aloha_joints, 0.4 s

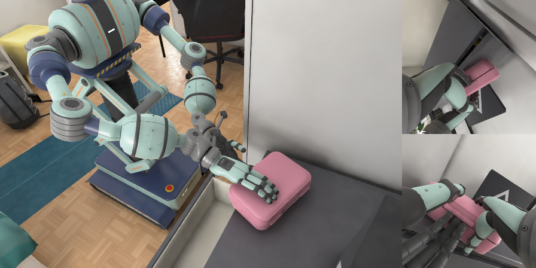R joints 85 33 -111 72 12 -40 105, 783 -229 746, 49 1 -87, 86 -14 48, 96, tips 0 2 123, 20 133 105, 2 137 106, -15 133 103. L joints 64 -6 -92 51 -29 -36 -75, 734 -165 793, 79 -37 49, -44 21 87, 49, tips 15 -17 124, 21 -79 126, 3 -83 126, -12 -77 121. Torso joints 244. Camera 923 -615 1385, -43 57 -70, 85 51 -10
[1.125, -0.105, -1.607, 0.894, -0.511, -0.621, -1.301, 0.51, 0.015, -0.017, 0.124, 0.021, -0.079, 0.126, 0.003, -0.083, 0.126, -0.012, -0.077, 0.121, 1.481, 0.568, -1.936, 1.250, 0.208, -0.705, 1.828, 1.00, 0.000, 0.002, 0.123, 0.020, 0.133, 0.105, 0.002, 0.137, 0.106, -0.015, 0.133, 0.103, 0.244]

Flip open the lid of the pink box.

[1.139, -0.121, -1.593, 0.861, -0.540, -0.604, -1.277, 0.24, 0.015, -0.017, 0.124, 0.021, -0.055, 0.120, 0.005, -0.060, 0.119, -0.012, -0.077, 0.122, 1.403, 0.538, -1.934, 1.157, 0.172, -0.627, 1.855, 1.00, 0.001, 0.029, 0.125, 0.020, 0.107, 0.118, 0.002, 0.105, 0.118, -0.014, 0.112, 0.114, 0.243]
